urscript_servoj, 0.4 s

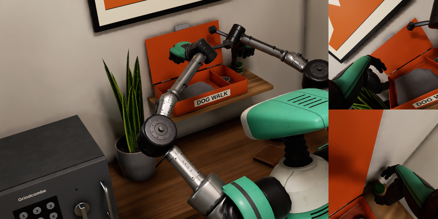R joints 133 24 -106 49 67 -88 86, 730 -304 291, 30 -5 -95, 43 -89 18, 62, tips 15 8 124, 24 85 125, 6 84 125, -10 40 66, -21 39 59. L joints 143 23 -91 83 69 -72 60, 621 12 403, 49 -4 -87, -87 7 -49, 34, tips 15 -22 124, 24 -71 125, 6 -71 126, -10 -40 66, -21 -39 60. Torso joints 170. Base. Camera -691 766 1075, 78 -39 -48, -50 -86 -11
servoj([2.3245, 0.4133, -1.8575, 0.8501, 1.1640, -1.5384, 1.5027]) # right
rq_move(91) # right
set_thumb([0.015, 0.008, 0.124]) # right
set_index([0.024, 0.085, 0.125]) # right
set_middle([0.006, 0.084, 0.125]) # right
set_ring([-0.010, 0.040, 0.066]) # right
set_little([-0.021, 0.039, 0.059]) # right
servoj([2.5040, 0.4063, -1.5946, 1.4460, 1.2120, -1.2629, 1.0463]) # left
rq_move(164) # left
set_thumb([0.015, -0.022, 0.124]) # left
set_index([0.024, -0.071, 0.125]) # left
set_middle([0.006, -0.071, 0.126]) # left
set_ring([-0.010, -0.040, 0.066]) # left
set_little([-0.021, -0.039, 0.060]) # left
set_torso([0.170])
set_base([0.000, 0.000, 0.0000])

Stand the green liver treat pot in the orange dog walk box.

servoj([2.3108, 0.4541, -1.8816, 0.9409, 1.1618, -1.5290, 1.5702]) # right
rq_move(172) # right
set_thumb([0.015, 0.024, 0.124]) # right
set_index([0.024, 0.070, 0.125]) # right
set_middle([0.006, 0.072, 0.125]) # right
servoj([2.5011, 0.4083, -1.5964, 1.4498, 1.2099, -1.2610, 1.0492]) # left
rq_move(163) # left
set_middle([0.006, -0.072, 0.125]) # left
set_little([-0.021, -0.040, 0.059]) # left
set_torso([0.171])
set_base([0.000, 0.000, 0.0002])
